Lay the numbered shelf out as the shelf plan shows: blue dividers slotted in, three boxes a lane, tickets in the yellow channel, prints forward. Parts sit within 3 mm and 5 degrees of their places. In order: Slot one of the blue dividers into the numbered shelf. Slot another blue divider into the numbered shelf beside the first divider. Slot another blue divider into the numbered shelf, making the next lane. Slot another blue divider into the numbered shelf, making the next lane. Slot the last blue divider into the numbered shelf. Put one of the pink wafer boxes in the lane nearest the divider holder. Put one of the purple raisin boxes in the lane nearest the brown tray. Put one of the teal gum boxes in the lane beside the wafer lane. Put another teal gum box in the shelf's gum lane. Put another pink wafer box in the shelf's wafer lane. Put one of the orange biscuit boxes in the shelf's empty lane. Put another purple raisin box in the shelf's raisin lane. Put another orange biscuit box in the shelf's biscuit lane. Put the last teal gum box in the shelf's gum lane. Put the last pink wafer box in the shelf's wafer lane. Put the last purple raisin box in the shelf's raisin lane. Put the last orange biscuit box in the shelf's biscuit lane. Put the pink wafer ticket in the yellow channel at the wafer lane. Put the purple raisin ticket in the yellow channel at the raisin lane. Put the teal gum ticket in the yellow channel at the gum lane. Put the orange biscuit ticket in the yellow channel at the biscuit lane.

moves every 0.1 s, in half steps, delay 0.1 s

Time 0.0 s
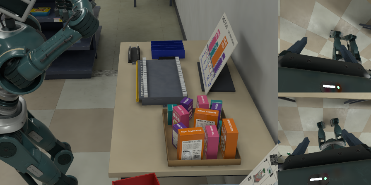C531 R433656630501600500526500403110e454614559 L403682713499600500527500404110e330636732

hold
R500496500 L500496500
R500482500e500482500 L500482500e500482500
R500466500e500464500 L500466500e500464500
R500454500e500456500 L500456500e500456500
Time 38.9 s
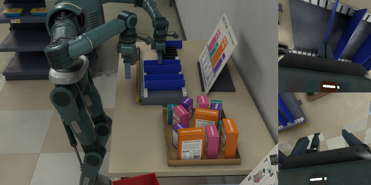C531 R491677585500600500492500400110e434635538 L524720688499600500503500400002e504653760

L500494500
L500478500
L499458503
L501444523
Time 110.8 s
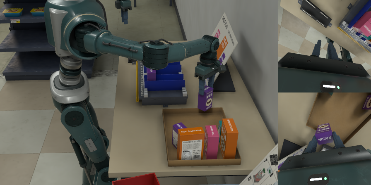C531 R569703589501600499423500437049e516636538 L479680735499600500538500407024e414637770

R444476567500584500500e510488515
R445478564501584502500e511486519 Le500504500
R445478564501584502500
R445476564500584500500
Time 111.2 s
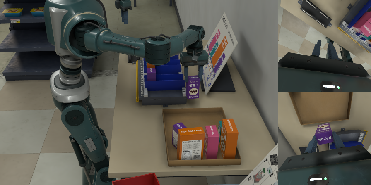C531 R557698604501600499400501495049e518633541 L479680735499600500538500407024e414636770

R444474567500584500500
R443478566501584502500
R446476566501584502500
R446476566500584500500
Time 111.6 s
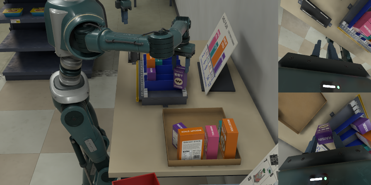C531 R545693619501600499417501555049e522631548 L479680735499600500538500407024e414637770

R444476567500584500500e518474551
R445478564500584500500
R448484562500580500500
R458500548500564500500
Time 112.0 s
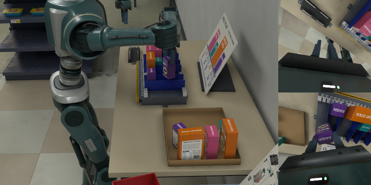C531 R533688633501600499465501594049e526626559 L479680735499600500538500407024e414637770

R474520530500540500500
R487526513501518502500
R496516505501506502500
hold
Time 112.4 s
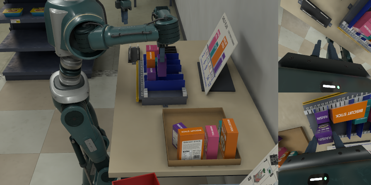C531 R526691641501600499498501600049e528627567 L479680735499600500537500407024e414637770

hold
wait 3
R501498497
hold
hold
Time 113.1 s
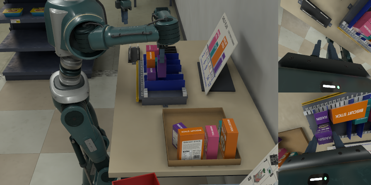C531 R527691641500600499499501600049e528627567 L479680735499600500538500407024e414637770

hold
R496510501
R493522500
R494530499
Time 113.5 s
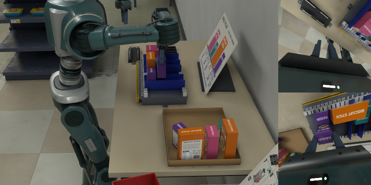C531 R526693641500600499498501600049e528627567 L479680735499600500538500407024e414637770

R497534499
R500542500
R500546500
R498540501503502501500
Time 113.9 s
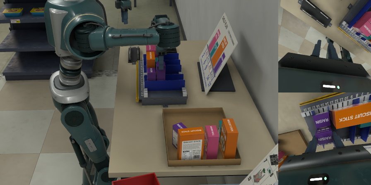C531 R526701641500600499498501600049e528631567 L479680735499600500538500407024e414637770

R497530499
R496522501500500500500
R496514501
R497508499
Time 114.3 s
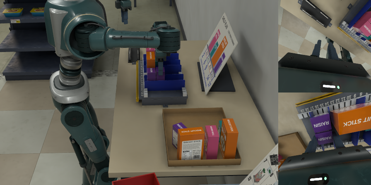C531 R525707641500600500499500600049e529635568 L479680734499600500538500407024e414637770

R499502498
hold
hold
R500500500500500500540
R500500500500500500540
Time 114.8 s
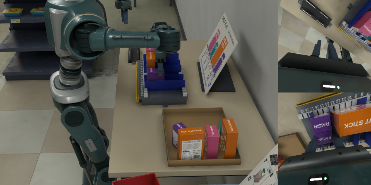C531 R525708641500600500499500600049e529636568 L479680735499600500538500407024e414637770

R500500500500500500540
R500500500500500500540
R500500500500500500538
hold
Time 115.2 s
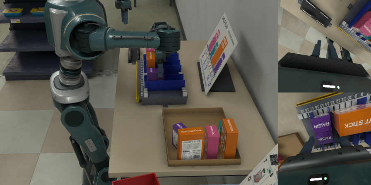C531 R525708641500600500499500600077e529636568 L479680735499600500538500407024e414637770

hold
hold
hold
hold
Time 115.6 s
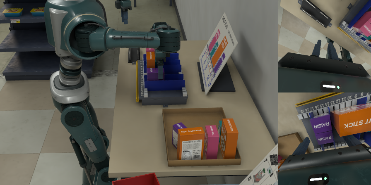C531 R525708641500600500499500600106e529636568 L479680735499600500538500407024e414637770

R500496500
R500482500
R504464495e497476492
R516452470e490468468
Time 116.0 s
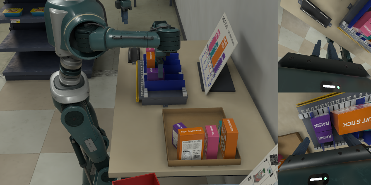C531 R525705641500600500499500600106e529635568 L479680735499600500538500407024e414637770

R531450442
R544466419
R551488404
R554498398
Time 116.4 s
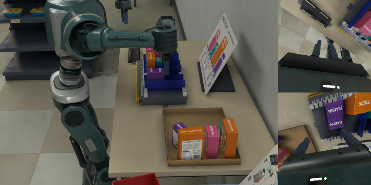C531 R532697627500600500499500600106e525630555 L479680735499600500538500407024e414637770

R555500397
R554500398499500498500
R554500398e454502437
R556500398e458498449
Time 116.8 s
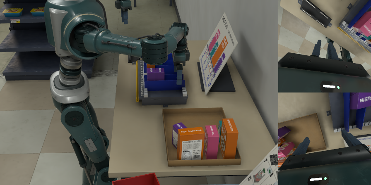C531 R544697604500600500499500600106e515632537 L479680735499600500538500407024e414637770

R555498399
R555498399
R555498397
R555500397
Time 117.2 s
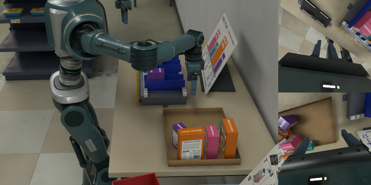C531 R556696581500600500499500600106e506633527 L479680735499600500538500407024e414637770

R555500399
R555498399
R555498397
R555498397499500498500e505496504
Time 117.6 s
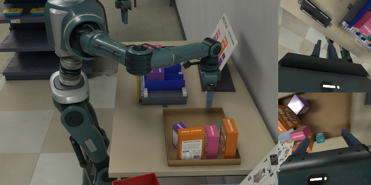C531 R568696558500600500499500600106e502634523 L479680735499600500538500407024e414637770

R556500398
R554498402
R548500411
R539500432
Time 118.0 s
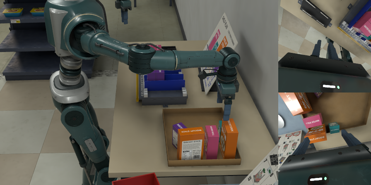C531 R579696536500600500499500600106e505634525 L479680735499600500537500407024e414637770

R527500458
R515498480
hold
hold
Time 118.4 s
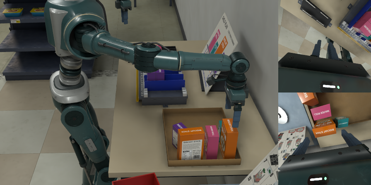C531 R584695527500600500499500600106e509635530 L479680735499600500538500407024e414637770

hold
R499516498
R497534499499500498500
R497544499
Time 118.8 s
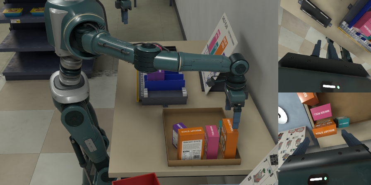C531 R584698527500600499499501600106e509635529 L479680735499600500538500407024e414637770

R500546500
R501542502
R501532502
R500516500
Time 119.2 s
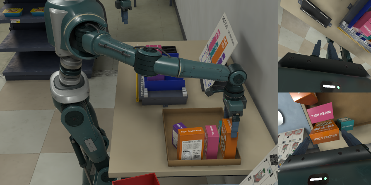C531 R584707527501600499499501600106e509639530 L479680735499600500538500407024e414637770

hold
R500500500
R500500500
R500500500500500500479
hold
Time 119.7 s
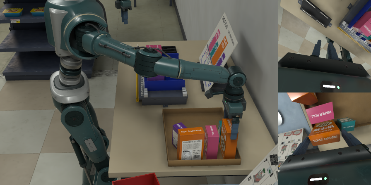C531 R584709527501600499499501600106e510640530 L479680735499600500538500407024e414637770

hold
hold
R500496500
R500480500
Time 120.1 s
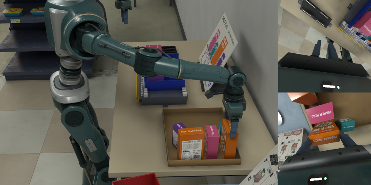C531 R584709527501600499499501600089e509640530 L479680735499600500538500407024e414637770

R500454500
R500420500
R498392501
R496380508e497452499
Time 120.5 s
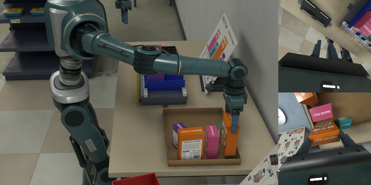C531 R584699527501600499499501600089e508636529 L479680735499600500538500407024e414637770

R492384520498500501500
R476414557
R461446592
R453468608
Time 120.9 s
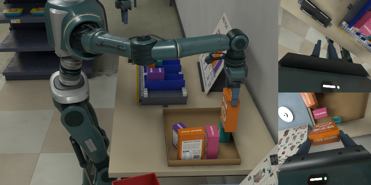C531 R581675534501600498499502600089e506628528 L479680735499600500538500407024e414637770

R450476614
R448482615
R448482615
R448482615e514482517
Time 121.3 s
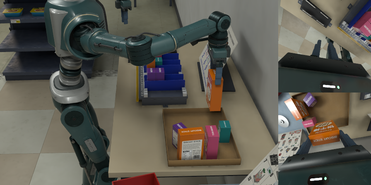C531 R571669558501600498499502600089e504626526 L479680735499600500538500407024e414637770

R449482617e519476524
R451482616
R449482617
R449482617502500503500
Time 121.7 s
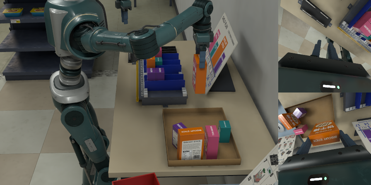C531 R560665583502600498499502600089e508622531 L479680735499600500538500407024e414637770

R449480617
R450482614e534468564
R450482614
R451480616
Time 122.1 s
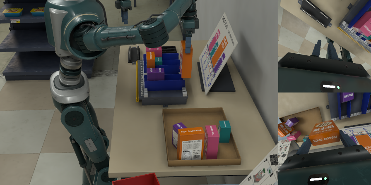C531 R549660609500600499499501600089e516616543 L479680735499600500538500407024e414637770

R451478616
R450480614
R450480614
R450480614e507468602
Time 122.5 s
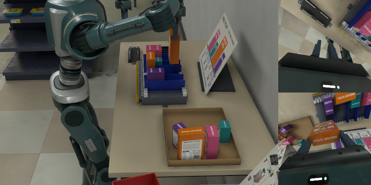C531 R538656634501600499499501600089e522610562 L479680735499600500538500407024e414637770

R454490609
R463530588
R475574559
R488602528
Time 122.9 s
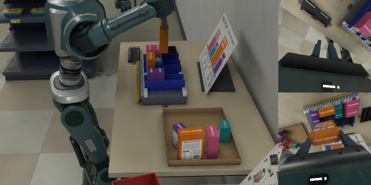C531 R528656657501600499499501600089e523606583 L479680735499600500538500407024e414637770

R497608507
R500588500
R499558498
R499530498
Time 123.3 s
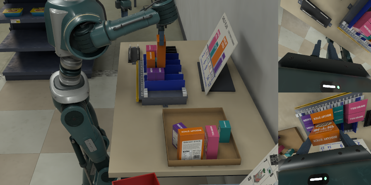C531 R526678661501600499499501600089e527615587 L479680735499600500537500407024e414637770

hold
R502500499
hold
R500500500
R497510499
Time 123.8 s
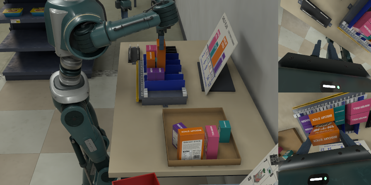C531 R526681661501600499499501600089e527617587 L479680735499600500538500407024e414637770

R493520500502500499500
R494528499
R499532498
R500540500
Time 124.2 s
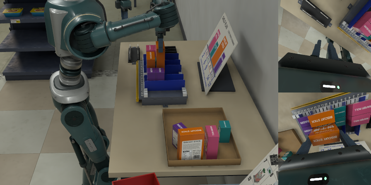C531 R526685661501600500499500600089e528619587 L479680735499600500538500407024e414637770

R498546501
R497540499
R496530501
R496520501
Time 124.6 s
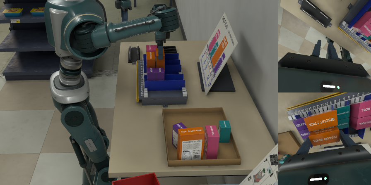C531 R525695661501600500499500600089e529624588 L479680735499600500538500407024e414637770

R496514501
R497508499
hold
hold
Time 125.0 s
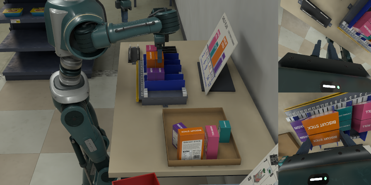C531 R525698661501600500499500600089e529625588 L479680735499600500538500407024e414637770

hold
R500498500500500500513
hold
hold
hold
